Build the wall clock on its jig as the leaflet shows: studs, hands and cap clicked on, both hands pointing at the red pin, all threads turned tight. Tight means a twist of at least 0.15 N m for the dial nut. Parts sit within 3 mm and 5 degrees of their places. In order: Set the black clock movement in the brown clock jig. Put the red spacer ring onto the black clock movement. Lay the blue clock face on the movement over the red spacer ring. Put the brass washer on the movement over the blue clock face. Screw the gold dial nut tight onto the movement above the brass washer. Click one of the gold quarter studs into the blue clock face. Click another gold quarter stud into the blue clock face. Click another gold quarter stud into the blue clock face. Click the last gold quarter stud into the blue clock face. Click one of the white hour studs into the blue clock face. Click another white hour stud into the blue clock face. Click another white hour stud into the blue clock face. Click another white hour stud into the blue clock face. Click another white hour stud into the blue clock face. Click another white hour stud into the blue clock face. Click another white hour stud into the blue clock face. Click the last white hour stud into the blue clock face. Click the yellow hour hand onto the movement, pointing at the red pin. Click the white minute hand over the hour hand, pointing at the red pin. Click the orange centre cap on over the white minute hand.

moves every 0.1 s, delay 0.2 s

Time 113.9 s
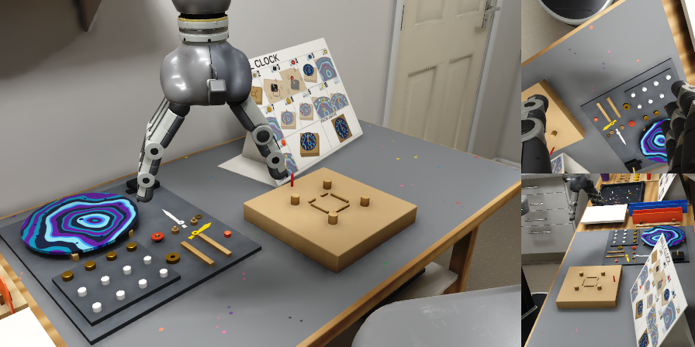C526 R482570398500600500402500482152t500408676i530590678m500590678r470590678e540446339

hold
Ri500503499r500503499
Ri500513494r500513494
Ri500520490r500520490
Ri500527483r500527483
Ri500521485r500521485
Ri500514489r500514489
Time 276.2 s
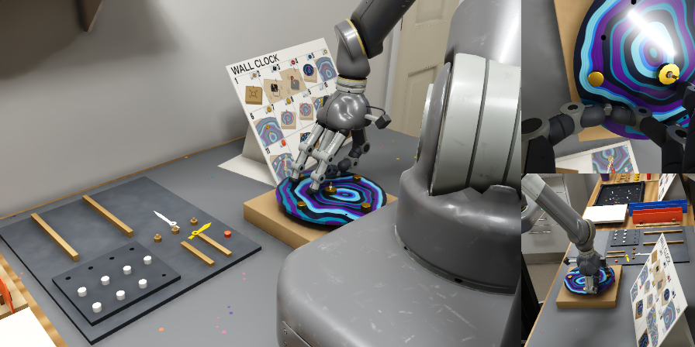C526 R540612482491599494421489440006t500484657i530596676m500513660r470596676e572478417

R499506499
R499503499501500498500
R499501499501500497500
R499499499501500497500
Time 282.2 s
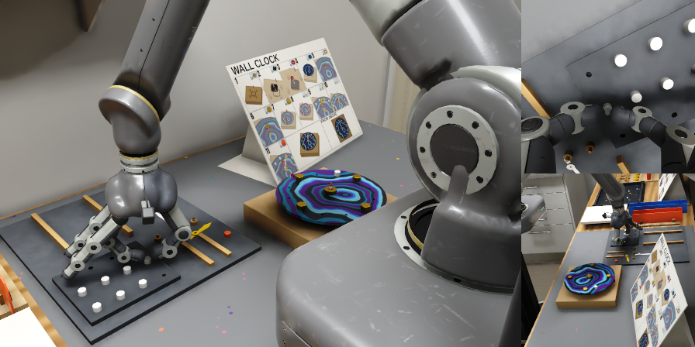C526 R449624422495600499404495474005t500484658i530621660m500512660r470622659e504473402

Ri500492506r500492506
Ri500492505r500492505
Ri500492505r500492505
R500500500i500492505r500492505
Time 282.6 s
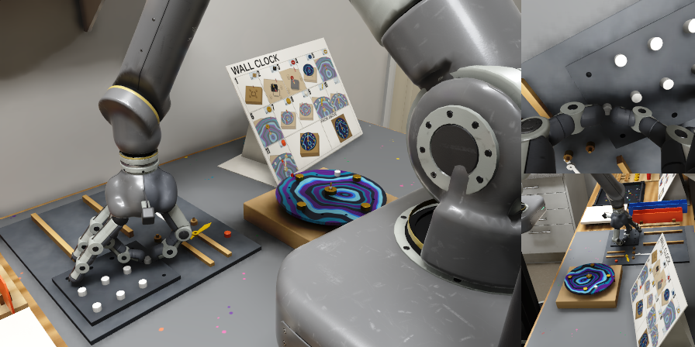C526 R449624422495600499404495474005t500484658i530613666m500512660r470613666e504473402

R500499500i500492505r500492505
R500497500i500492504r500492505
R500493500
R500488500i500495502r500496502
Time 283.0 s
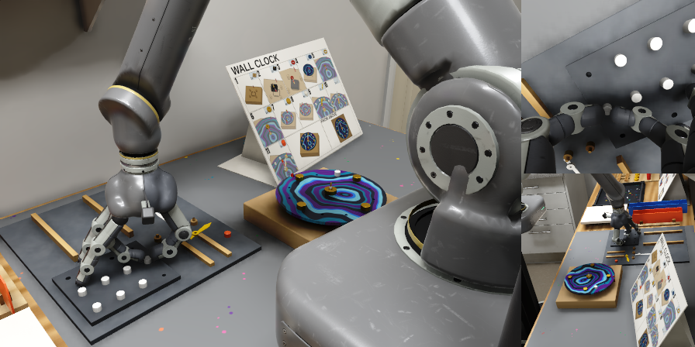C526 R449623422495600499404495474005t500484658i530603673m500512660r470603673e504472402

R507481503i500496502r500499500
R518473508
R532471514r500498500
R547478520
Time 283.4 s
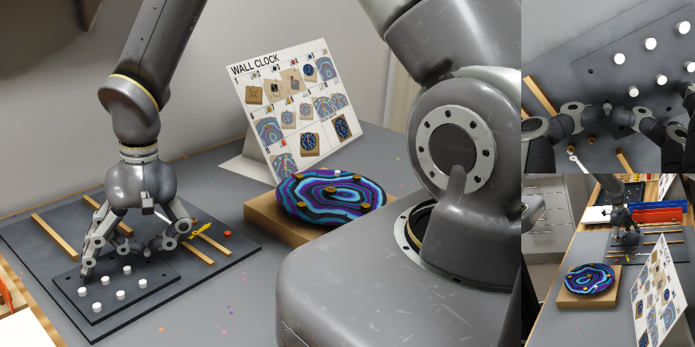C526 R450618422495600499404495474005t500484658i530597675m500512660r470597676e507469401

R556487523499501500500
R558493525
R558496525500501500500
R558497524
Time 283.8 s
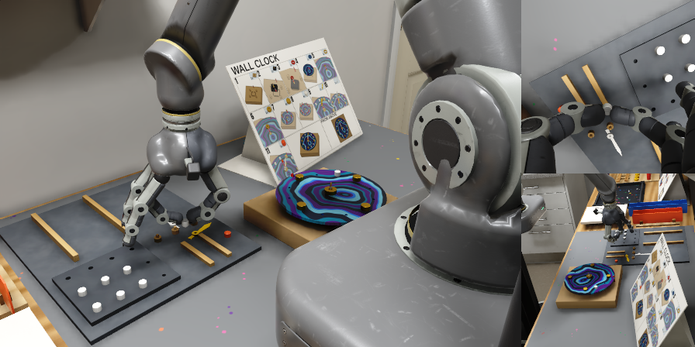C526 R469608430495600499404495474005t500484658i530595676m500512660r470595676e523461400

R559496525500501499500
R559496525500502499500
R558496525
R558496525
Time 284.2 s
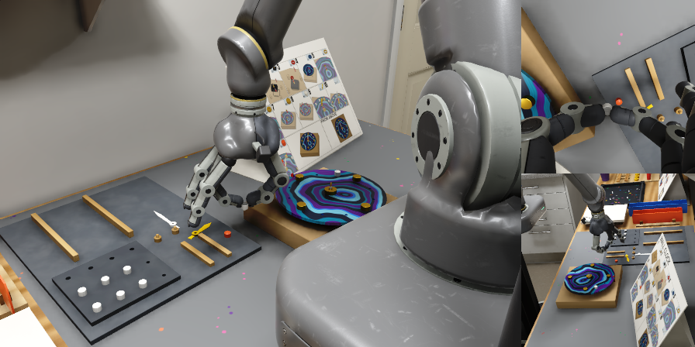C526 R498606443495600499403494476005t500484658i530595676m500512660r470595676e543457401

R558496525500501499500
R559496525e535503501
R558496524500501500500e534505501
R557496524500501500500e529506500
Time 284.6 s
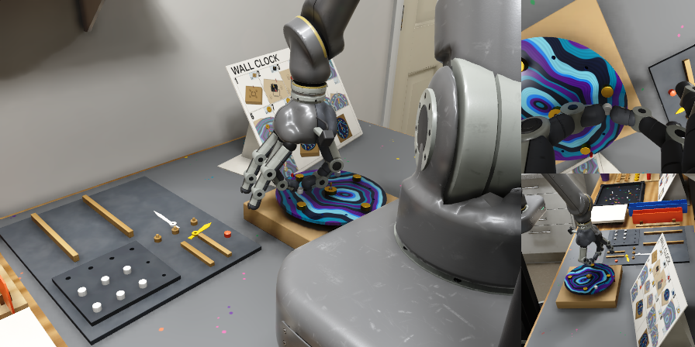C526 R523605453495600499403495477005t500484658i530595676m500512660r470595676e558458401

R550498521e524507501
R540500517500501499500
R529502512
R518504508
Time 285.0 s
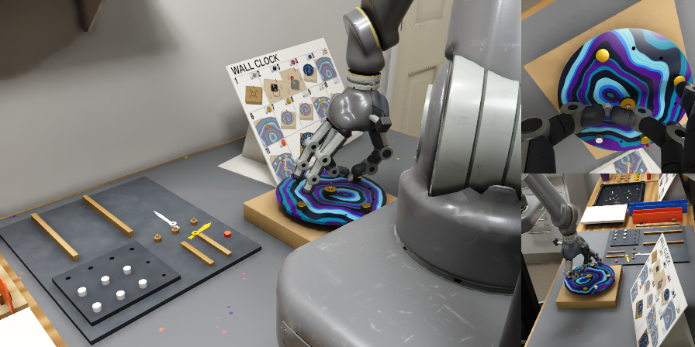C526 R544603462494600499403494478005t500484658i530595676m500512660r470595676e568460401

R510504505
R504504502
hold
hold
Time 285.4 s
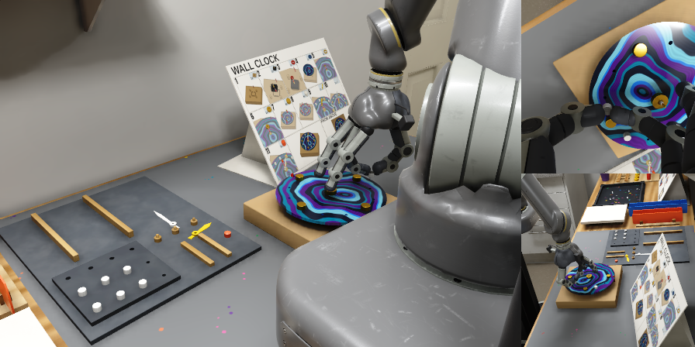C526 R554605466495600499403495478005t500484658i530595676m500512660r470595676e572462402

hold
R500506500t500505496m500493497r500499501
R500511500t500506496
R499511500
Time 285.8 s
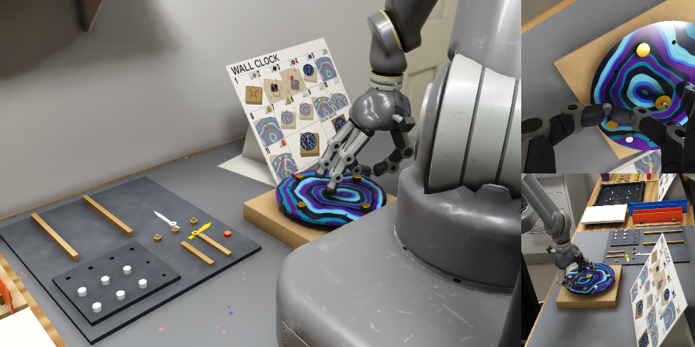C526 R554605466495600499402495478005t500484658i530595676m500512660r470595676e572463403

R500507500m500492496
R500505499
R500504500
R500504500500500501500
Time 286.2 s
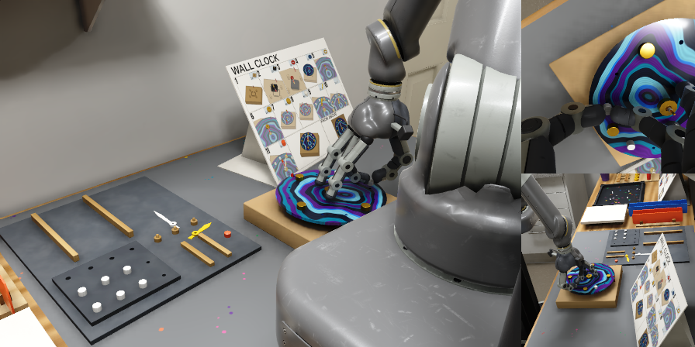C526 R554610466495600499402495478005t500484658i530595676m500513661r470595676e572465405

R500504500
R500506500500501503500
R500508500499500504500
R501510500499500503500
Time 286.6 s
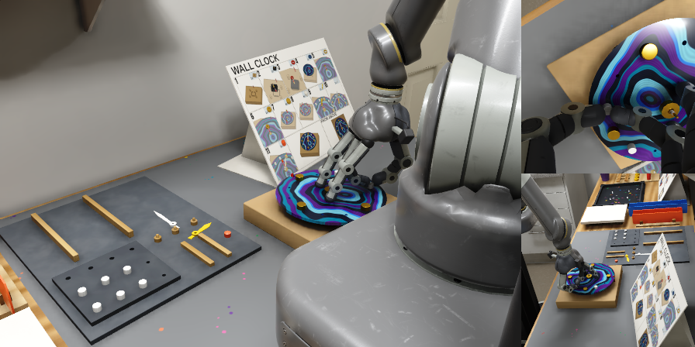C526 R554611466493600499403493479005t500484658i530595676m500513661r470595676e575467406

R500512500499500502500
R500511500t500504499m500490496
hold
R499506500500501498500
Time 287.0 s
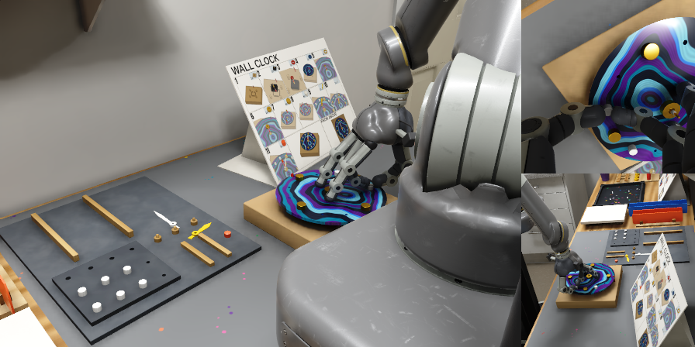C526 R554612466487599498403487479006t500484656i530596676m500514659r470595676e578469406

R499502500500501497500
R499500500501500497500
R500500500501500497500
R500500500
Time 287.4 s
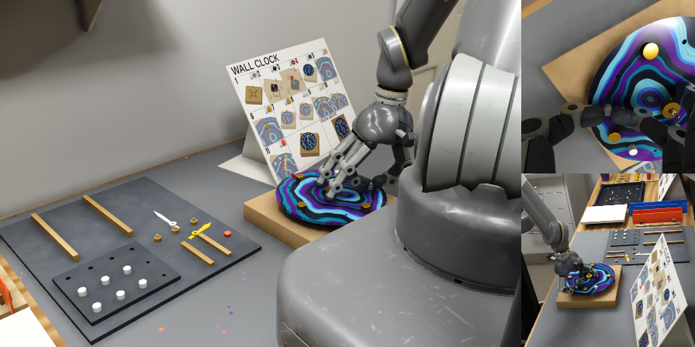C526 R554612466489599498403489479006t500484658i530595676m500513659r470595676e577468406

R500500500500500498500
hold
hold
Rt500503499m500496498
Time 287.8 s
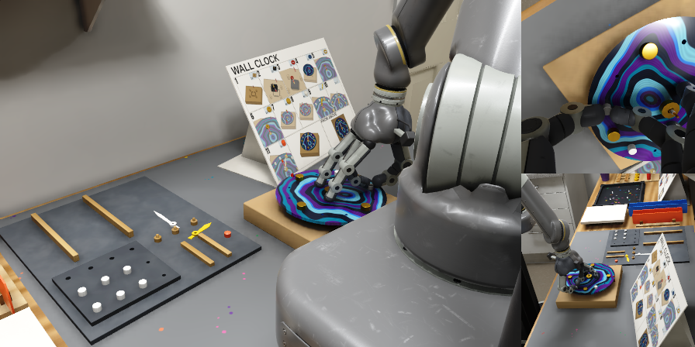C526 R554612466490600498403490479005t500484658i530595676m500512660r470595676e576467406

Rt500500499i500500501m500500499r500499500
Rt500498500i500500501m500502500r500499500
Rt500497500i500499500m500503500r500500501
Rt500497500i500499500m500504500r500500501
Rr500499500
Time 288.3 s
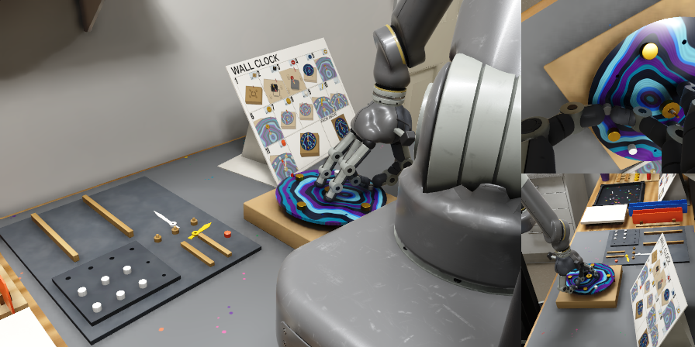C526 R554612466491600498403490479008t500483658i530596676m500514660r470596676e576467406

Ri500499500r500500499
Rt500499500
R500498500r500499500
R500492500i500498501r500498501
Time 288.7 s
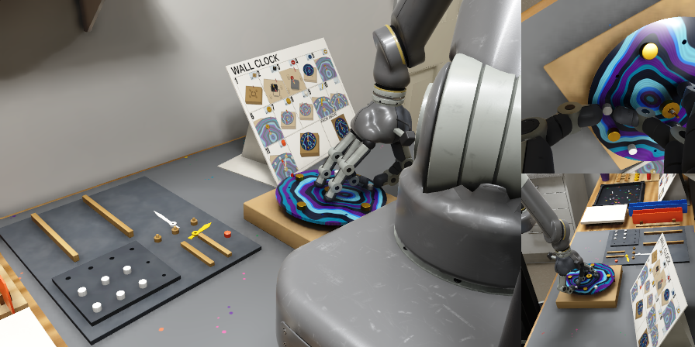C526 R554612466491600498403491479012t500481658i530596676m500516660r470596675e576467406

R492488495i500501500m500501500r500501500
R479488486i500514492r500513493
R466492477500501499500i500519489r500517491
R457498471i500522486r500516490
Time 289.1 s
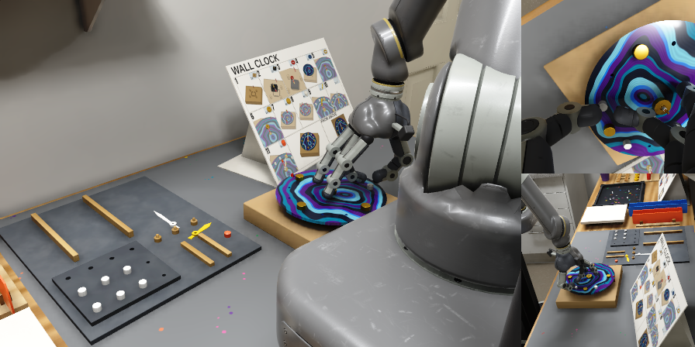C526 R550608464491600498403491479013t500480658i530599674m500517660r470599674e573463403

R451502468500501500500i500516489r500515490
R450503468500502500500i500509492r500513490
R450503469i500504496
R449504469499501500500i500503497
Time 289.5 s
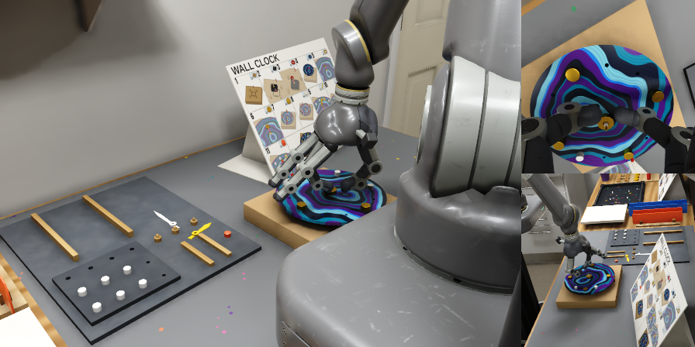C526 R532608452492600499402492481014t500480658i530621660m500517660r470618662e564459401

R449504470499501500500r500504496
R449504470500502500500
R449504470500502500500
R449504470500501500500i500505496
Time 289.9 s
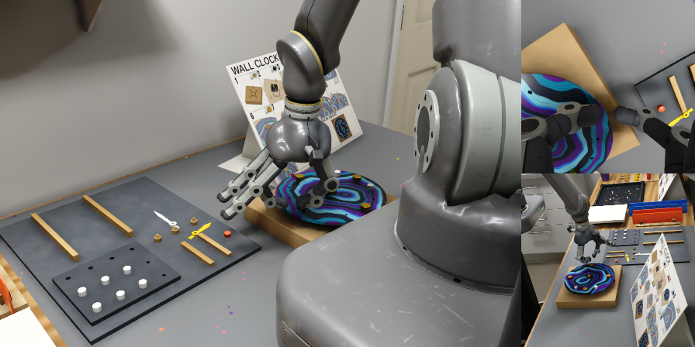C526 R507609437493600499402493484014t500480658i530621660m500517660r470621660e545456399

R449504471500501500500
R448504472500502500500i500503497
R448504471
R448504471500501500500
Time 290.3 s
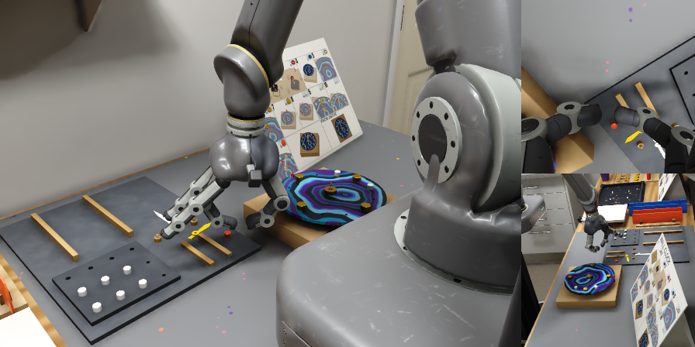C526 R487611426494600499401494486014t500480658i530624657m500517660r470621660e532456397

R450504472500502500500
R452505474500502500500
R458505478500501500500
R468506483
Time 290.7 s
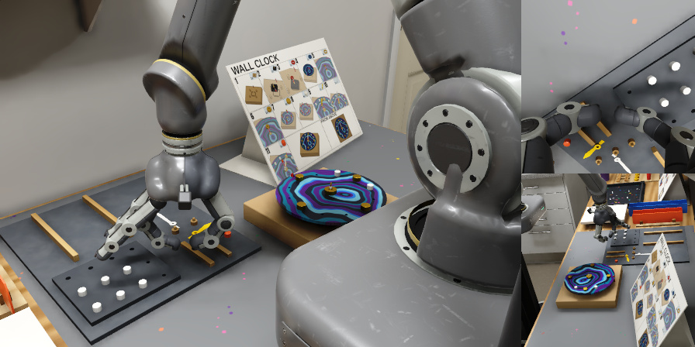C526 R465613414494600499401494489014t500480658i530625657m500517660r470621660e515458392

R478506488500501500500
R487506492
R493505496
R497503499
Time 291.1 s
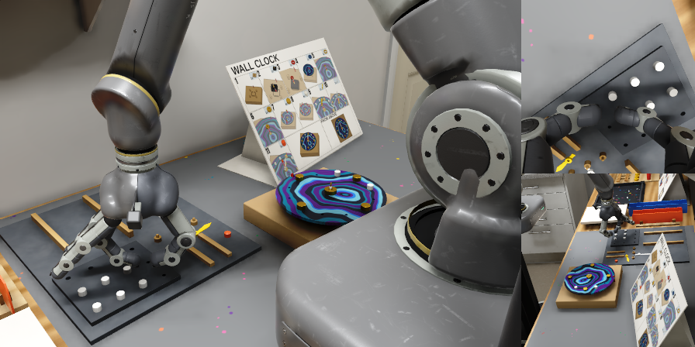C526 R452616407495600500401495491014t500480658i530625657m500517660r470621660e504462389

R499502500
hold
hold
hold
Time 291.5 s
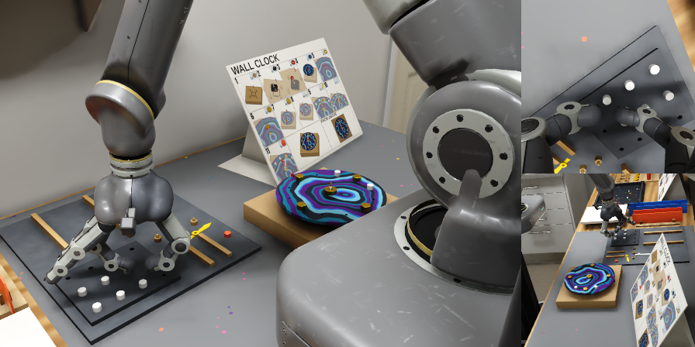C526 R450617406495600500401495491014t500480658i530625657m500517660r470621660e502463389

R500506500
R500512501
R499514501
R500513500
R500508499
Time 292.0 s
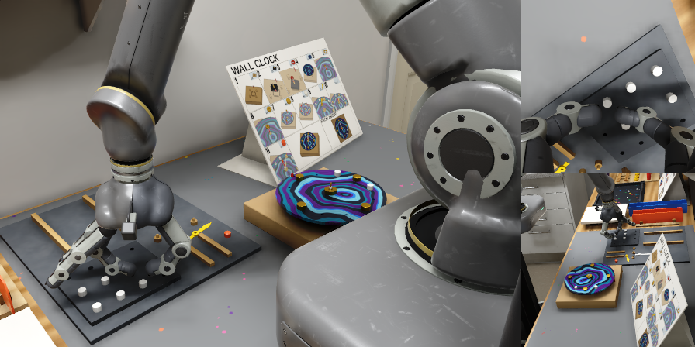C526 R450620406495600500401495491014t500480658i530625657m500517660r470621660e500465390

R500504500
hold
hold
R500500500t500504500m500496500r500504497
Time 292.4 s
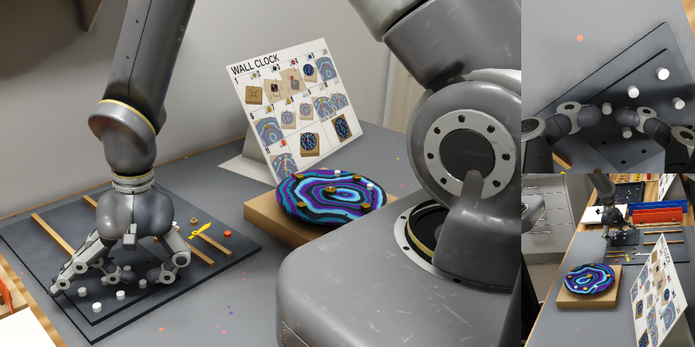C526 R450624406495600500401495491014t500480658i530625657m500517660r470621660e498468391

Rt500505500m500495500
Rt500505500m500495500
Rt500504500m500495500
Rt500499499m500499499
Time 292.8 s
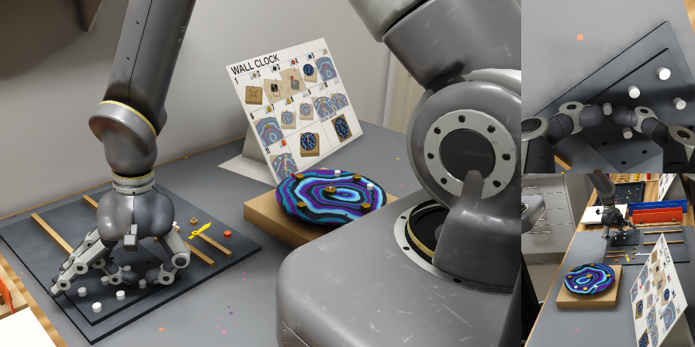C526 R450624406495600500401495491007t500484658i530625657m500514660r470624658e498468391

Rt500501498i500497503m500496497r500497502
Rt500502498i500493506m500495497r500493506
Rt500503498i500493506r500493506
Ri500492506m500495497r500492506
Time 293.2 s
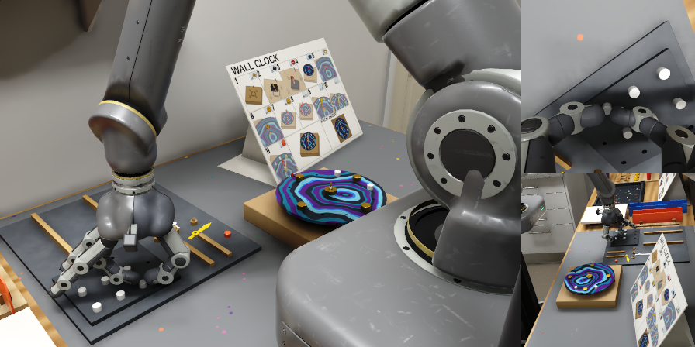C526 R450624406495600500401495491006t500484658i530624658m500512660r470623659e498468391

Rt500504498i500492506r500492506
Ri500492506r500492506
Ri500492505m500495498r500492505
Ri500492505r500492505
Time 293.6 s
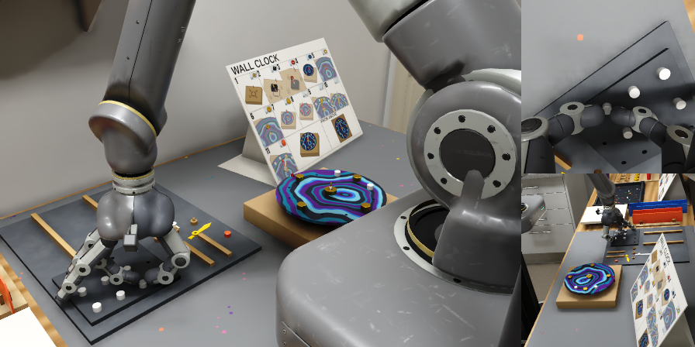C526 R450624406495600500401495491005t500484658i530612667m500512660r470612667e498468391

R500499500i500492505r500492505
R500497500i500492505r500492505
R501496500
R502492500
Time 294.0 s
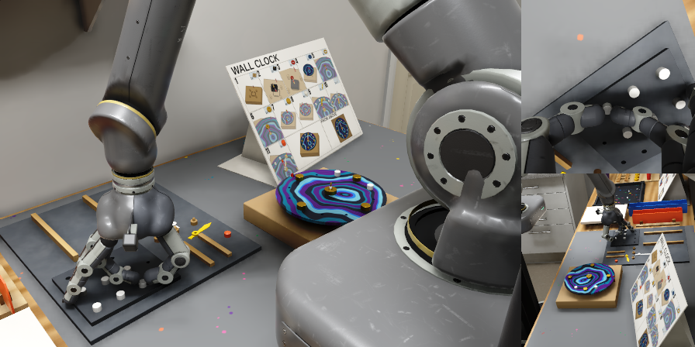C526 R450623406495600500401495491005t500484658i530604672m500513660r470604672e498468391

R505488502
R518486509500502500500
R534486517500504500500
R546487523500505500500
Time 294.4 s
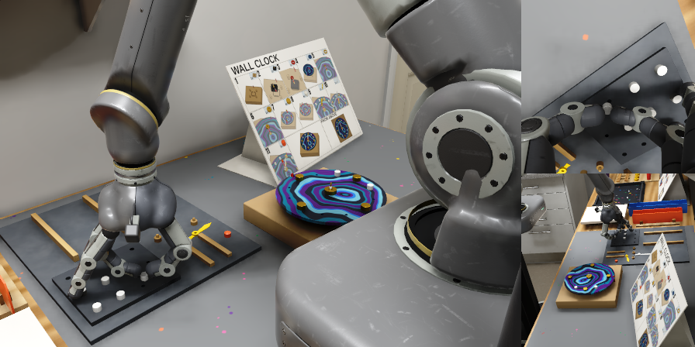C526 R454619408495600500400495492005t500484658i530600675m500513660r470599675e503464390

R553489525499506500500
R555491526499506500500
R556492527500507500500
R555492527500507499500
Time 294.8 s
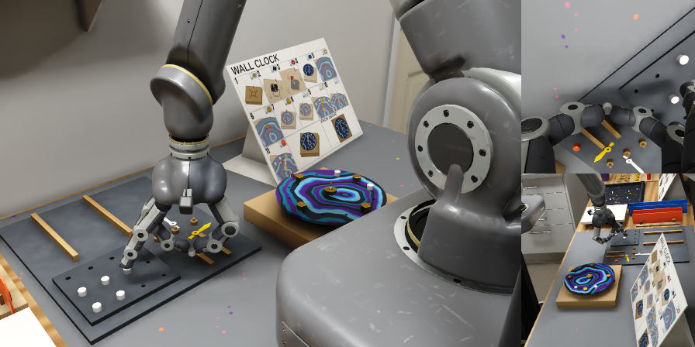C526 R473614417494600500400494499005t500484658i530600675m500513660r470599675e515459393

R555492526500506499500
R555492527500506499500
R556492527500506500500
R556492527500506500500
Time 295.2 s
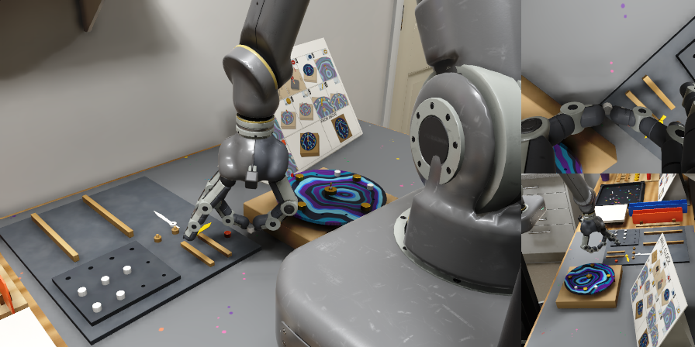C526 R497611429494600500401494509005t500484658i530600675m500513660r470599675e531455395

R556493527500507499500
R555492527500507499500
R555492526500506499500
R554493526500506499500
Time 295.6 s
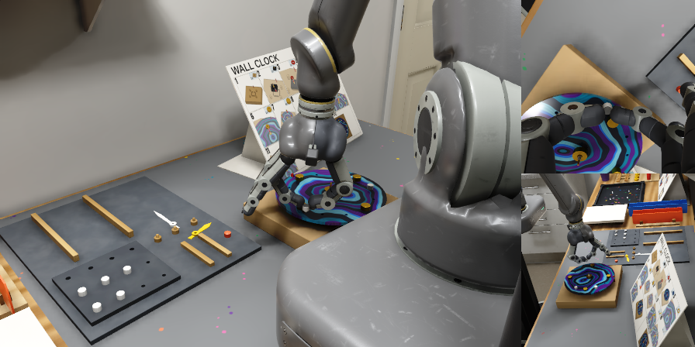C526 R525607442494600501402494520005t500484658i530600675m500513660r470599675e551453395

R551494525500506500500
R542496520500505500500
R532499515500504499500
R521502511
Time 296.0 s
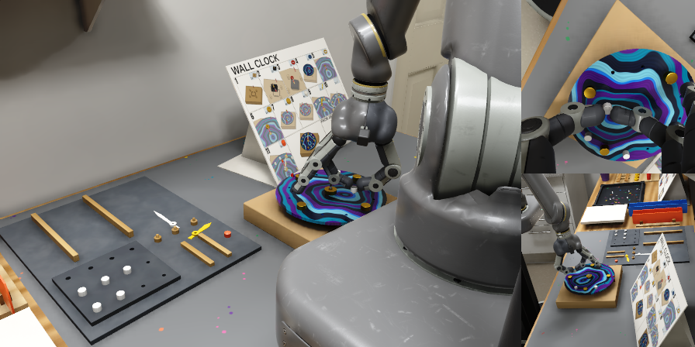C526 R545604451494600501404494527005t500484658i530600675m500513660r470599675e560454395

R513504506500502499500
R507503503
R502502501
R500501500
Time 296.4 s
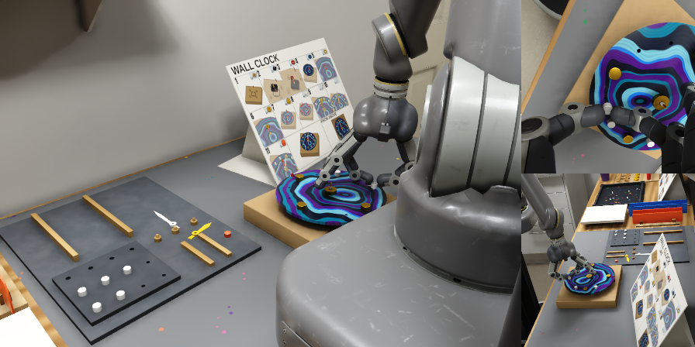C526 R553605455495600501405495531005t500484658i530600675m500513660r470599675e565456397

hold
R500500500
hold
R500501500m500493497
R500505500m500493496
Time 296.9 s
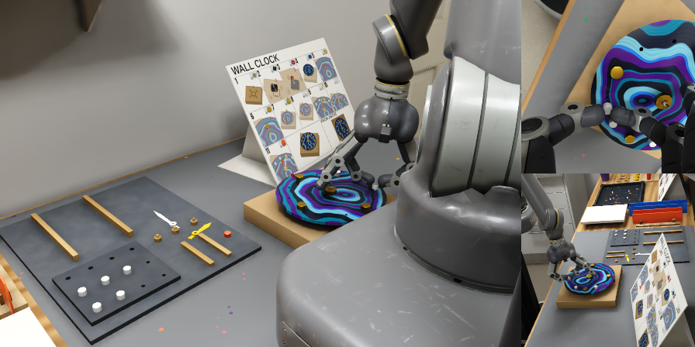C526 R554605456495600501405495531005t500484658i530600675m500513660r470599675e565456397

R500510500t500505497m500492496
R499510500
R499508500
R500505500
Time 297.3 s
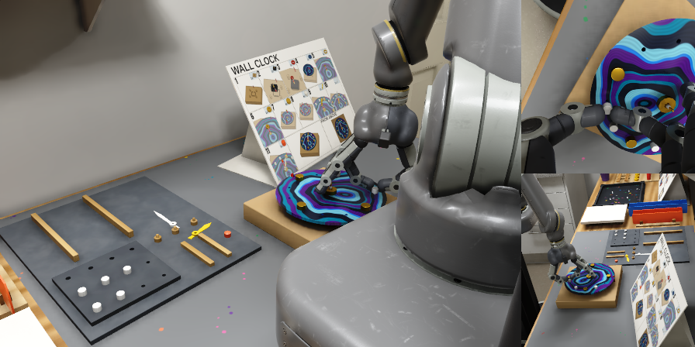C526 R554608456495600501405495531005t500484658i530600675m500512660r470599675e565458399

R500504500
R500504500501500501500
R500504500
R501505499501500503500
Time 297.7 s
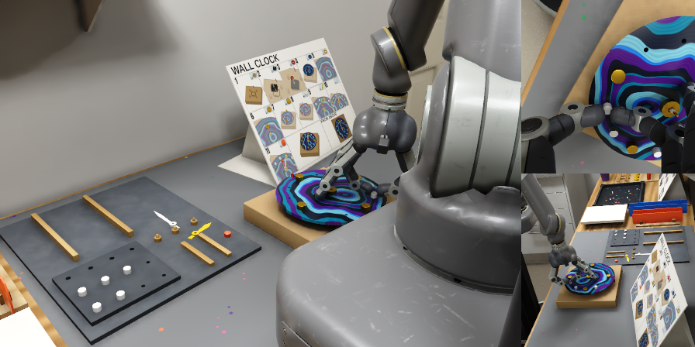C526 R553611456495600501405495531005t500484658i530600675m500512660r470599675e565459401

R501507500501500504500
R501509500501500504500
R500512500
R500511500500500501500
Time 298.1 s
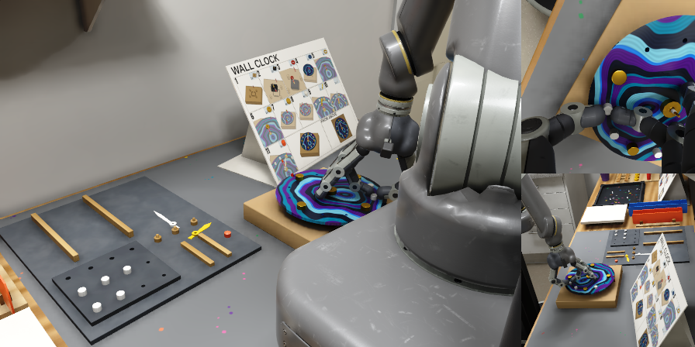C526 R554612456490599503405490531006t500484657i530600675m500513659r470599675e569460401

R500509500
R500505500499500499500
R500502500499500498500
R500500500499500497500
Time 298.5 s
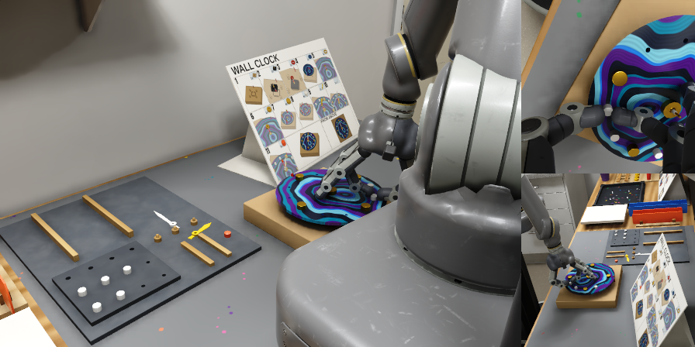C526 R554613456489599504406488531006t500484657i530600675m500513658r470599675e571461401

R500499500
R500499500499500498500
hold
hold
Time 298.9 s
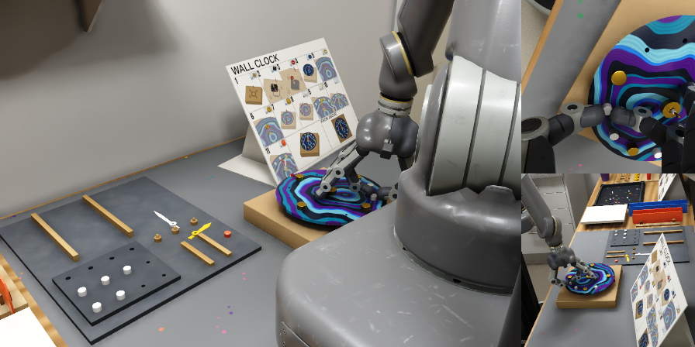C526 R554612456491600503405490531006t500484658i530600675m500513660r470599675e569460400

Rt500504498m500493497
Rt500501499m500498499
Rt500499500m500501500
Rt500498500m500502500
Rt500496500m500504500
Rt500497500m500503500
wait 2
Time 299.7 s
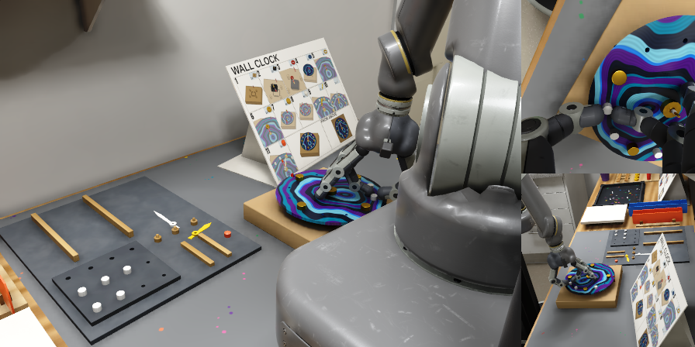C526 R554612456492600503405491531009t500482658i530600675m500514660r470599675e568460401

R500500500
R499494499
R496488498
R482488491500503500500i500508495m500501500r500508495
R465492483500507500500i500514491r500514491
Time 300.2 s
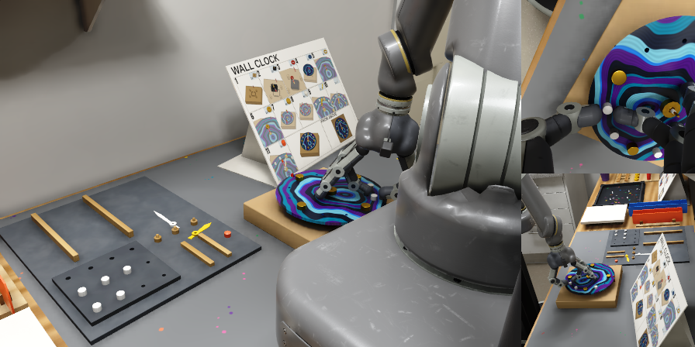C526 R554611456492600503405491531012t500480658i530600675m500516660r470599675e568459400

R452498477500510499500i500515490r500519487
R445502474499511499500i500515489r500515489
R444504475499512500500i500512491r500512491
R446505478500513500500i500509493
